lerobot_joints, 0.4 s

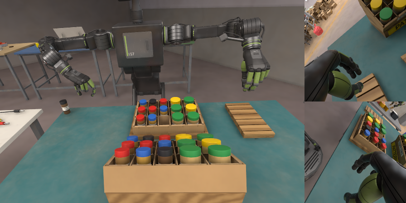R joints 80 85 -82 122 118 -65 -55, 329 -267 925, 0 0 -100, 8 100 0, 55, tips 15 12 125, 24 82 125, 6 82 126, -10 40 66, -21 39 59. L joints 116 83 -106 99 85 -64 17, 480 457 1005, 0 -1 -100, -100 0 0, 15, tips 15 -32 124, 24 -62 126, 7 -62 125, -10 -41 66, -21 -39 59. Torso joints 375. Base. Camera 1088 138 1317, -85 -7 -51, -4 100 -7
{"right_j1.pos": 79.6, "right_j2.pos": 84.6, "right_j3.pos": -81.7, "right_j4.pos": 121.7, "right_j5.pos": 117.9, "right_j6.pos": -65.5, "right_j7.pos": -55.2, "right_grip.pos": 57, "right_thumb_x.pos": 14.6, "right_thumb_y.pos": 12.0, "right_thumb_z.pos": 124.5, "right_index_x.pos": 23.5, "right_index_y.pos": 81.6, "right_index_z.pos": 125.2, "right_middle_x.pos": 5.9, "right_middle_y.pos": 82.0, "right_middle_z.pos": 125.6, "right_ring_x.pos": -9.7, "right_ring_y.pos": 40.4, "right_ring_z.pos": 66.3, "right_little_x.pos": -21.5, "right_little_y.pos": 38.9, "right_little_z.pos": 59.4, "left_j1.pos": 116.1, "left_j2.pos": 83.4, "left_j3.pos": -106.2, "left_j4.pos": 99.1, "left_j5.pos": 84.6, "left_j6.pos": -63.6, "left_j7.pos": 17.0, "left_grip.pos": 15, "left_thumb_x.pos": 15.0, "left_thumb_y.pos": -31.8, "left_thumb_z.pos": 124.2, "left_index_x.pos": 24.0, "left_index_y.pos": -61.7, "left_index_z.pos": 125.6, "left_middle_x.pos": 6.7, "left_middle_y.pos": -61.6, "left_middle_z.pos": 125.3, "left_ring_x.pos": -10.2, "left_ring_y.pos": -40.6, "left_ring_z.pos": 66.0, "left_little_x.pos": -21.4, "left_little_y.pos": -38.8, "left_little_z.pos": 59.3, "t1.pos": 374.9, "forward.pos": 0.0, "left.pos": 0.0, "turn_left.pos": 0.0}

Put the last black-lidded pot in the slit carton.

{"right_j1.pos": 76.7, "right_j2.pos": 89.4, "right_j3.pos": -79.7, "right_j4.pos": 103.3, "right_j5.pos": 126.0, "right_j6.pos": -84.1, "right_j7.pos": -85.6, "right_grip.pos": 57, "right_thumb_x.pos": 14.6, "right_thumb_y.pos": 11.7, "right_thumb_z.pos": 124.5, "right_index_x.pos": 23.6, "right_index_y.pos": 82.2, "right_index_z.pos": 125.2, "right_middle_x.pos": 5.9, "right_middle_y.pos": 82.0, "right_middle_z.pos": 125.6, "right_ring_x.pos": -9.7, "right_ring_y.pos": 40.4, "right_ring_z.pos": 66.4, "right_little_x.pos": -21.1, "right_little_y.pos": 38.9, "right_little_z.pos": 59.2, "left_j1.pos": 116.1, "left_j2.pos": 83.4, "left_j3.pos": -106.2, "left_j4.pos": 99.1, "left_j5.pos": 84.6, "left_j6.pos": -63.7, "left_j7.pos": 17.1, "left_grip.pos": 15, "left_thumb_x.pos": 15.0, "left_thumb_y.pos": -31.8, "left_thumb_z.pos": 124.4, "left_index_x.pos": 23.9, "left_index_y.pos": -62.3, "left_index_z.pos": 125.7, "left_middle_x.pos": 7.3, "left_middle_y.pos": -62.0, "left_middle_z.pos": 124.4, "left_ring_x.pos": -10.3, "left_ring_y.pos": -40.5, "left_ring_z.pos": 65.0, "left_little_x.pos": -20.6, "left_little_y.pos": -39.0, "left_little_z.pos": 59.5, "t1.pos": 374.9, "forward.pos": 0.1, "left.pos": 0.0, "turn_left.pos": 0.0}
